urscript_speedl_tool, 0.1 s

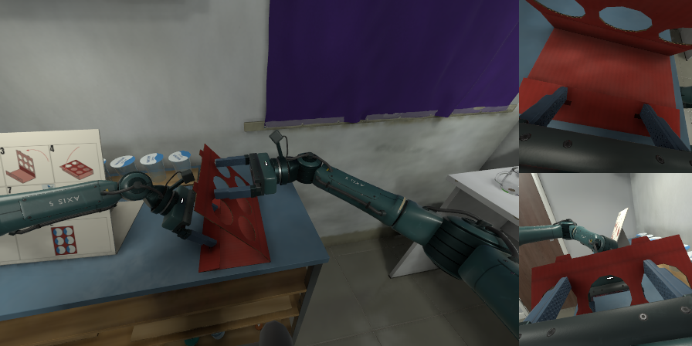R -90 274 364, -99 1 -16, -16 1 99, 110. L -130 427 356, 69 71 11, 15 1 -99, 110. Base. Camera 1208, 0 59 81, 100 0 0

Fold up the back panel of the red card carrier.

speedl(in_tool([-0.106, -0.002, -0.005, 0.01, 0.02, -0.01]), a=5) # right
rq_move(1) # right
speedl(in_tool([0.000, 0.000, 0.000, 0.00, 0.00, 0.00]), a=5) # left
rq_move(0) # left
set_base([0.000, 0.000, 0.00])
